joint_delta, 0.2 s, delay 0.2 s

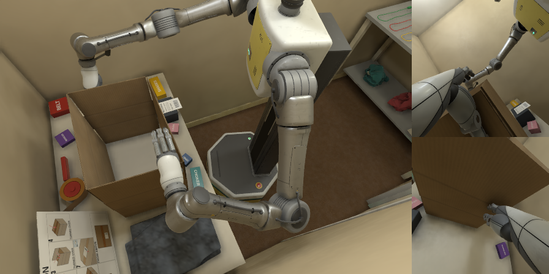R joints 69 15 -37 44 71 -82 -54, 777 -69 1030, -3 -21 -98, 8 97 -21, 39, tips 30 105 101, 29 155 105, 5 165 110, -19 157 105. L joints -2 51 22 116 128 -75 -55, 461 331 1159, 18 -68 -71, -18 69 -70, 104, tips 6 39 115, 25 -142 112, 6 -143 113, -11 -143 108. Torso joints 876. Base. Camera 383 680 1886, -6 -49 -87, -100 8 2

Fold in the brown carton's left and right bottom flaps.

R505491496497506493468501m500500500r500500500 L506491484518463549525500t500501500m500500500r500500500 B500500500
